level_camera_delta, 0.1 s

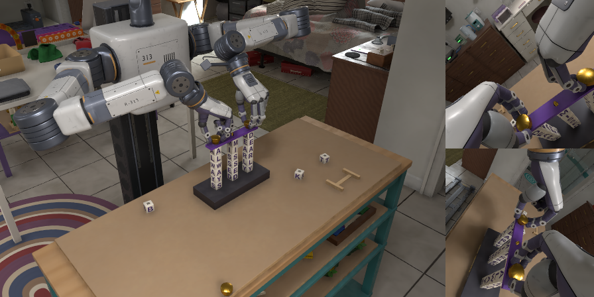R -27 549 933, 0 100 0, 88 1 47, 20, tips 14 28 124, 24 62 126, 6 63 126, -9 40 62, -21 39 56. L 69 549 1016, 0 100 1, -63 0 78, 20, tips 16 -28 124, 23 -63 125, 6 -62 125, -10 -40 62, -21 -39 56. Base. Camera 1564, -1 53 85, 100 1 0

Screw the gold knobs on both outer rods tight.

R500500499500551500485t503520494i498490496m500489495r500500497l500500498 L499500500500551501485t501480494i498511497m499511496r500500497l500500498 B500500500
